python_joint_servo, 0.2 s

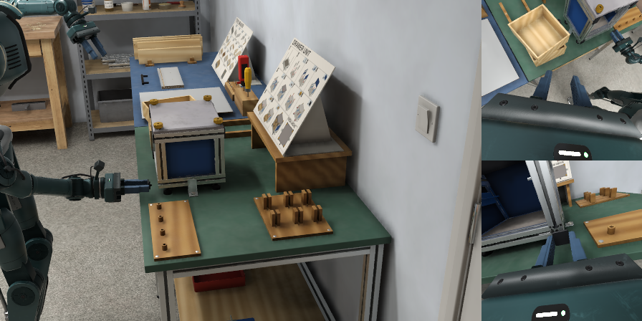R joints 9 37 -62 89 -78 -55 122, 476 -204 857, 100 0 -6, 0 -100 0, 29. L joints 83 108 -77 135 105 -54 -15, 353 323 1151, 49 -41 -77, -64 -77 0, 38. Torso joints 504. Base. Camera 476 -1816 1641, 17 90 -41, 98 -19 -2
right.servo_j([0.165, 0.640, -1.090, 1.547, -1.366, -0.962, 2.126])
right.gripper.move(0.029)
left.servo_j([1.446, 1.877, -1.337, 2.356, 1.839, -0.947, -0.260])
left.gripper.move(0.038)
torso.move(0.504)
base.move(0.000, 0.000, 0.000)

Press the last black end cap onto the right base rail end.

right.servo_j([0.195, 0.595, -1.103, 1.476, -1.439, -0.978, 2.176])
right.gripper.move(0.000)
left.servo_j([1.446, 1.877, -1.336, 2.356, 1.840, -0.948, -0.259])
